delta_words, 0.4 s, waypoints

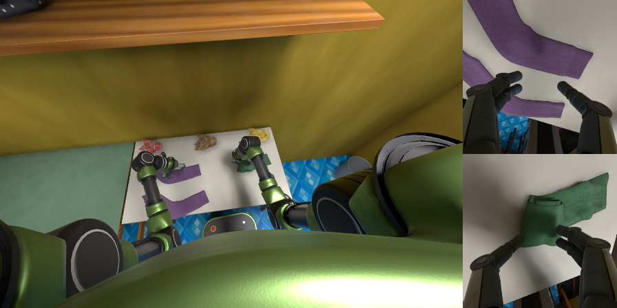R 76 879 385, 23 97 0, 97 -23 2, 50, tips 0 -34 146, 12 33 147, -12 33 147. L -315 833 302, 1 100 0, 89 0 45, 56, tips 0 37 145, 12 -36 146, -12 -36 146. Base. Head -11 63. Camera 945, 0 89 45, 100 0 0

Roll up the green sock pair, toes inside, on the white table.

R left 5 down 36 away 1 cw 2 tipleft 2 open 2t500499500i500501500m500501500 L right 0 open 1t500501500i500499500m500500500 B500500500 E500500
